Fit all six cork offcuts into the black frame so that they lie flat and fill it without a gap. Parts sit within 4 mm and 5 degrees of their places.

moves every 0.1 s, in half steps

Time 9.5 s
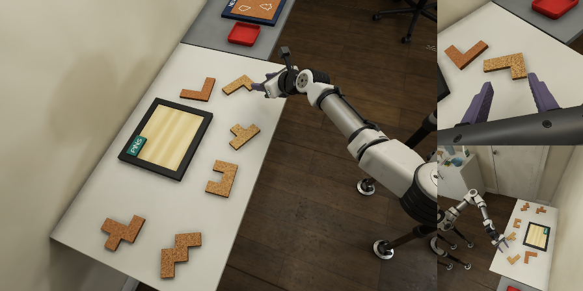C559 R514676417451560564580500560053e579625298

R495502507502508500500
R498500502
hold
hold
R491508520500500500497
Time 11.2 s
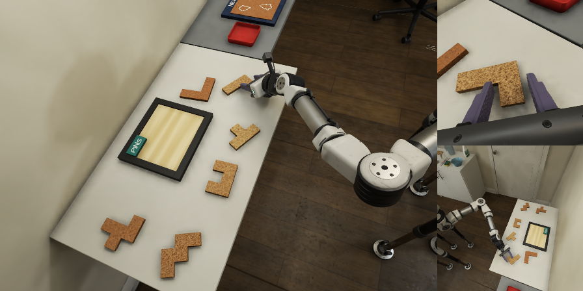C559 R505693433453559566581499558050e566641312

hold
R500500500500500500479
hold
hold
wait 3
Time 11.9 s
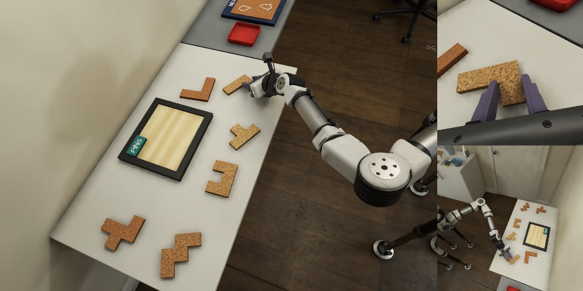C559 R505693433453559566581499558034e566641312

hold
hold
R500500500500500500495
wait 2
R498484498500498500500
R491464495
R474444488500494500500
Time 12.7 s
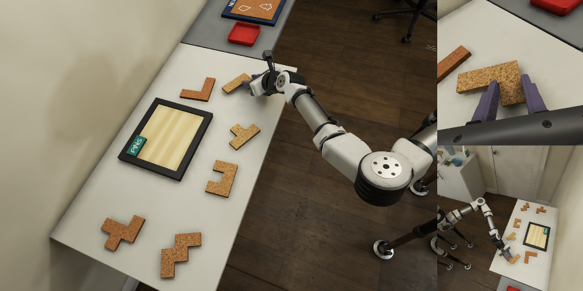C559 R505690433453559566581499559034e566638312

R450436480500490500500
R424448472500484500500
R409470464500480500500
R398488460500478500500
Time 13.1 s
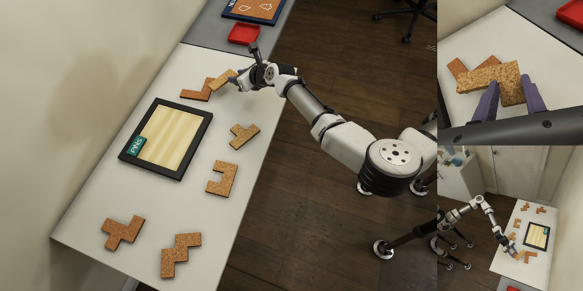C559 R490680428446559560574499567034e565630314

R396494458500478500500
R396498458500476500500
R398500458500476500500
R398502456500478500500
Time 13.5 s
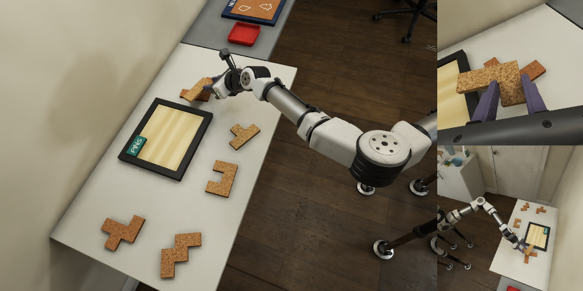C559 R468679419437559551562499578034e561630319

R398506458500478500500
R398510458498478500500
R398514460498476500500
R404518461500478500500
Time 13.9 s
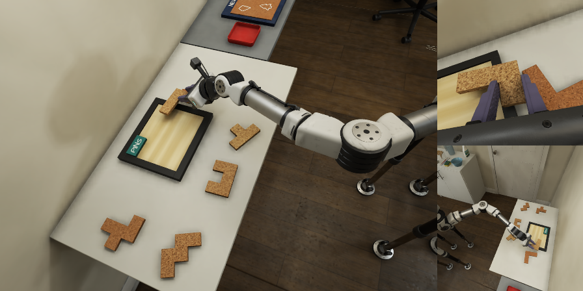C559 R447680410430560540549499587034e556634329

R418522467500482502500
R442522477500486502500
R466518487
R485510494498496500500e495502517
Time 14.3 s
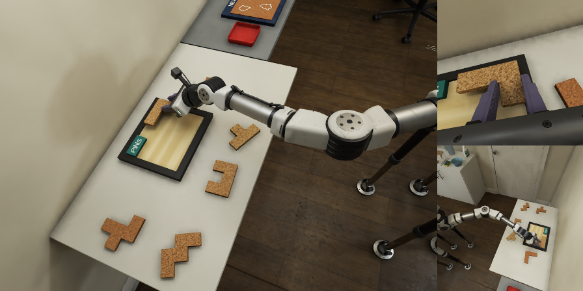C559 R434684405426559533540499592034e553639338

Re499492506
hold
hold
R496504501
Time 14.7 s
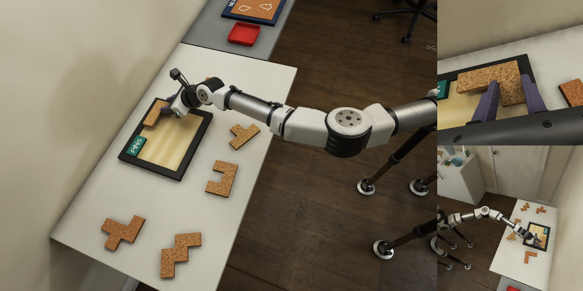C559 R433685405426559532539499592034e553638339

R494510499
R496512499
R498512498
R500512500
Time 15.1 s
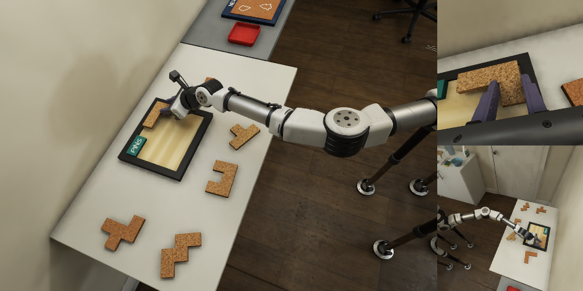C559 R432687405426559532539499592034e553640340

R500514502
R499510504
R497506507
hold
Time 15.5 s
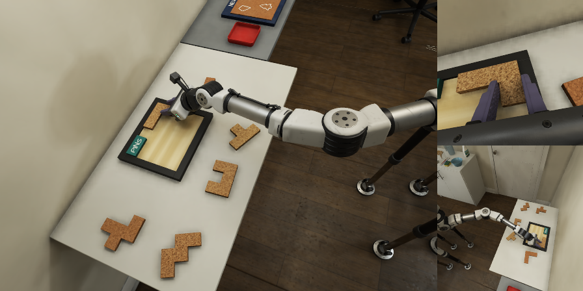C559 R432689406426559532539499592034e552641341

hold
hold
R500500500500500500510
R500500500500500500508
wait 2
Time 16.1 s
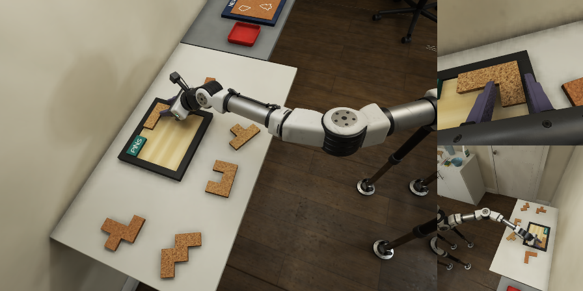C559 R432689406426559532539499592044e552641342

hold
hold
hold
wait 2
R506482497
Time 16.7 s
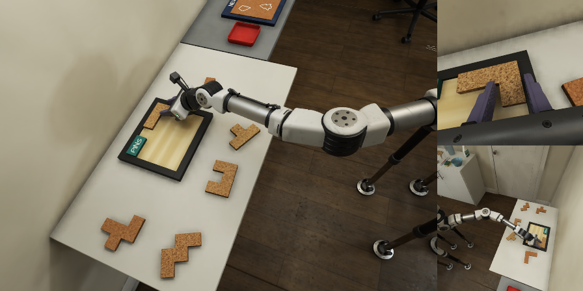C559 R432689406426559532539499592042e552641342

R512466488
R533454464500498500500
R558456444500498500511
R573468427500496500500e545458393
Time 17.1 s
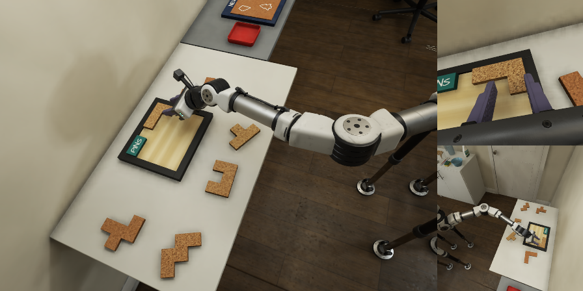C559 R438681399426559531539499592042e556635330

R580482422500496500500e557466391
R584494419500496500500e562478397
R584496421
R584500421500496498500
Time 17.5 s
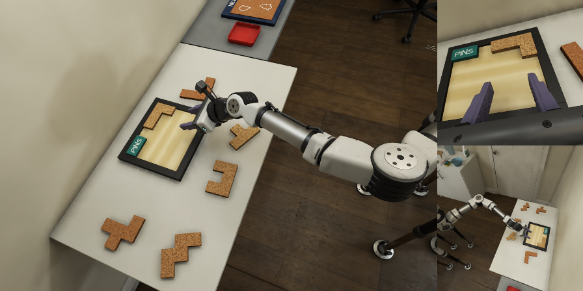C559 R456679383425559529536500593053e569630308

R584500419500496498500
R586502419500496498500
R586504419
R584506419502496500500
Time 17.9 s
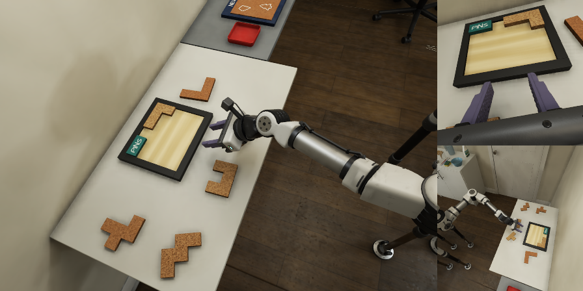C559 R473679366425560527533500594053e585628292

R582510420
R579512424500496500500
R574512431
R555510451500498498500
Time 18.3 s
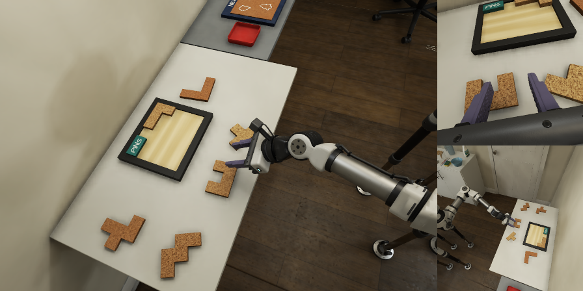C559 R490681350424559525531499595053e605628281

R533508468
R516504485
R505502495
hold
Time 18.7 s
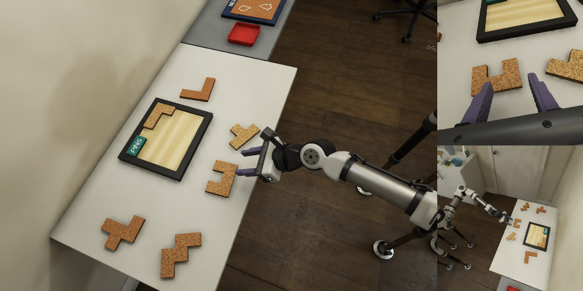C559 R494682346424560525531499595053e610627278

hold
R483506505500500500497
R463512510
R448518517
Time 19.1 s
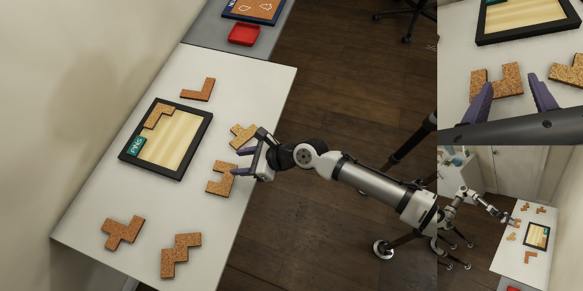C559 R489683348424560525531499595053e607628280

R444522519
R452528516
R461530512
R475530508
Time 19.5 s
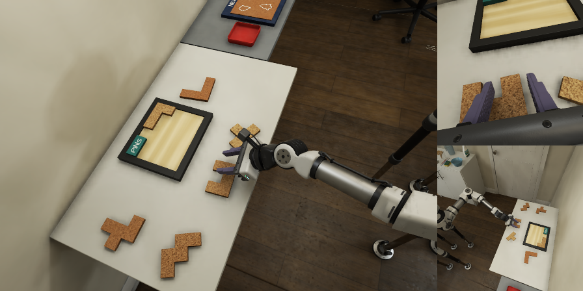C559 R480689351424560525531499595050e597633284

R485526505
R492522501
R496514501
R500506500
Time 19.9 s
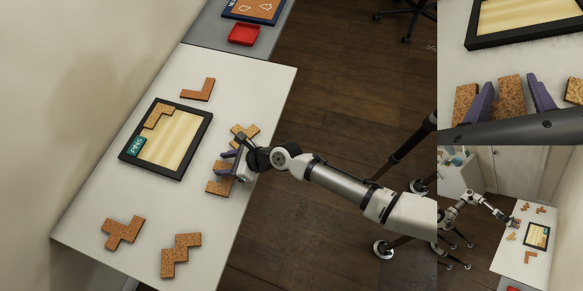C559 R478693351424560525531499595050e595636285

hold
hold
hold
R500500500500500500480
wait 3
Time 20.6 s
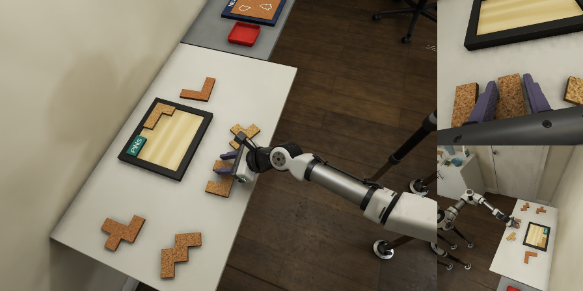C559 R478693351424560525531499595035e595637285

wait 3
R500500500500500500495
hold
hold
R498484502
R495466509
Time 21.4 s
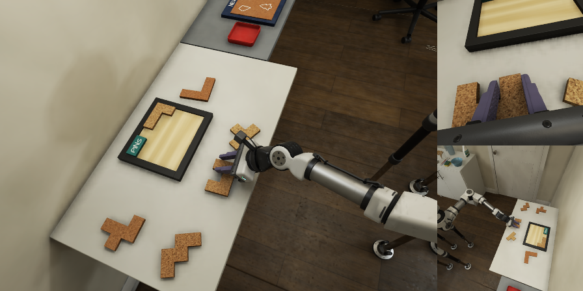C559 R478691352424560525531499595034e595636285

R484446527
R471436547500502500500
R457448570500504500500
R449472583
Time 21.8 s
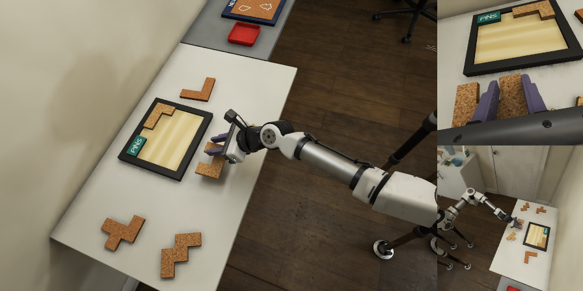C559 R472680363425560526532499595034e587628290

R442490595500504500500
R442498595
R442502593500504502500
R444506592500504502500
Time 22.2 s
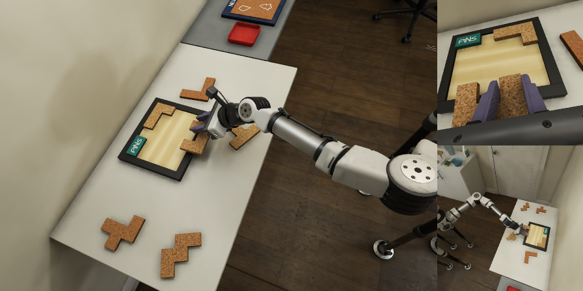C559 R459680382425560528535499594034e572630304

R447514586500504500500
R456520576
R468522554500502500500
R481518532
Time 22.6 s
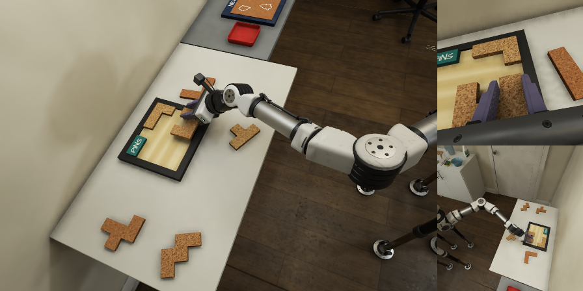C559 R451684396426560530536499593034e562633318

R492510511
R497504505
R500500500
hold
hold
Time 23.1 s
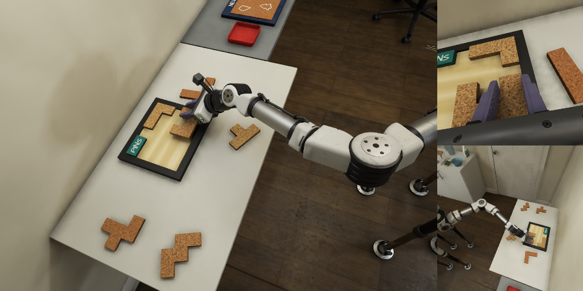C559 R451685398426560530537499593034e561635320

R500504500
R500510500500502500500
R500514500
R500514498
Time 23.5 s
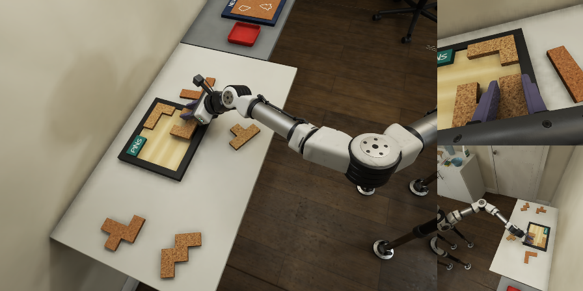C559 R451686398426560531537499593034e561636320

R500514500
R500514500
R504510501
R506506501
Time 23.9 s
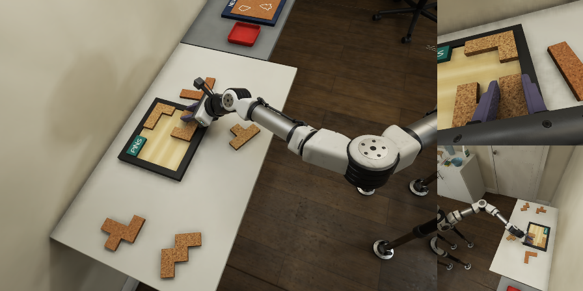C559 R451689398426560531537499593034e561637320

R504502501
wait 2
R500500500500500500510
R500500500500500500508
hold
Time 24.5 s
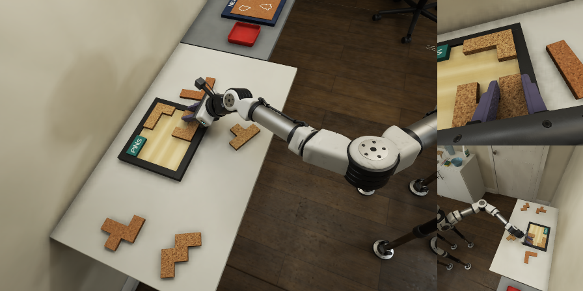C559 R451689398426560531537499593034e561637320

hold
hold
hold
hold
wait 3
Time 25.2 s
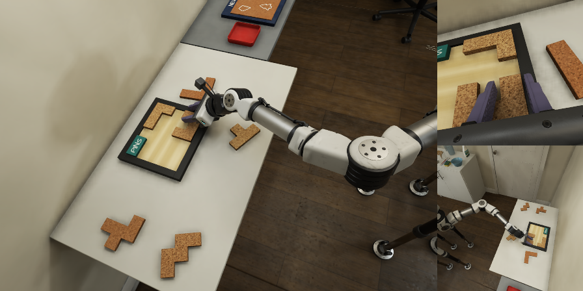C559 R451689398426560531537499593042e561637320

R504484499500498500500
R510470496500494500500
R527458492500482500500
R543456489500472500540
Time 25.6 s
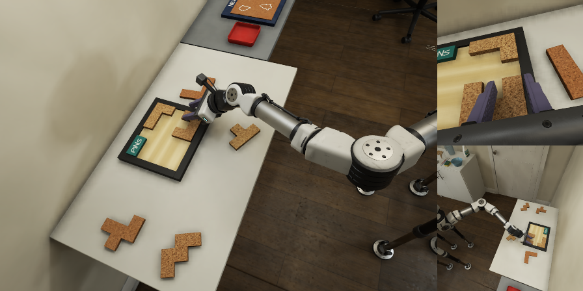C559 R454684397425560526532499595042e562635318

R553466487500466500540
R557480487500464500540
R559492486500464500540
R559496486500462500529
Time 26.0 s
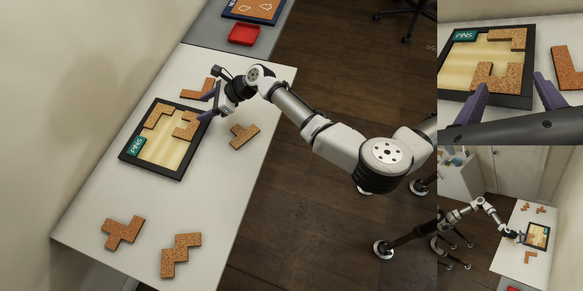C559 R466679394420560507508499600075e563633316

R561498486500462500500
R561500488500462500500e491490518
R559502486498464500500
R561502486498464498500
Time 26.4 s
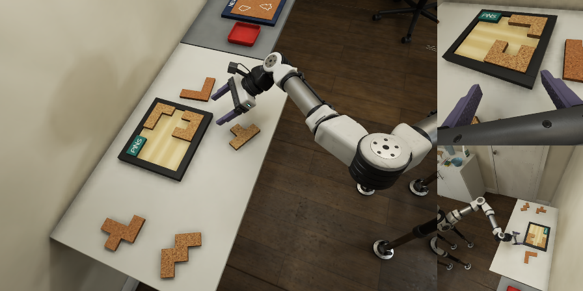C559 R478679391421560486481499598090e562631318

R561502486500462498500
R561504488500462498500
R561508488500462500500
R561510488500464500500
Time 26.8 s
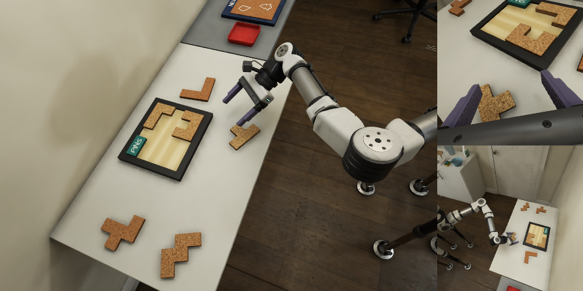C559 R490679388428560466456498590090e560632322

R557510489500466498500e486494529
R549508490498468498500e487476531
R537504492498476498500e491474522
R523504494500486498500e496478515
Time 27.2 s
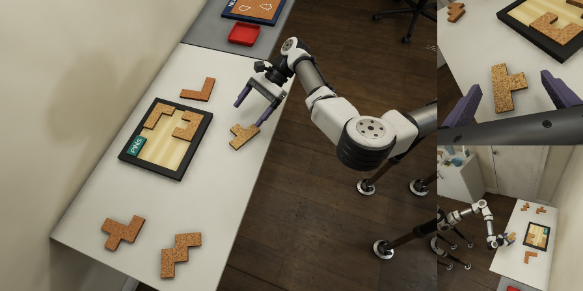C559 R501681386437560451438499578090e557629327

R512500496
hold
hold
hold
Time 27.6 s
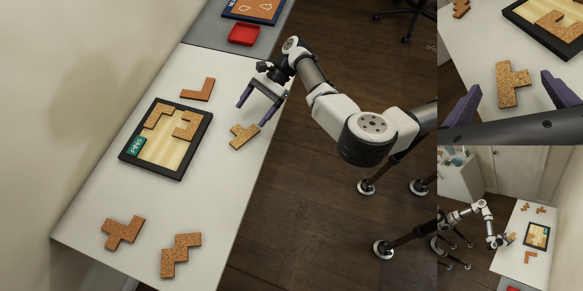C559 R502681385439561449436499576090e557628328

R486512490500500500497e502492498
R472524478e504480497
R467534471e503490495
R471540474e503508491
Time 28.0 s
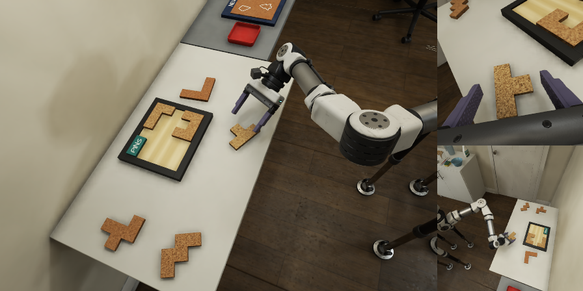C559 R498685381439561449435499576087e558625327

R481542483
R489536492
R495526497
R498518500
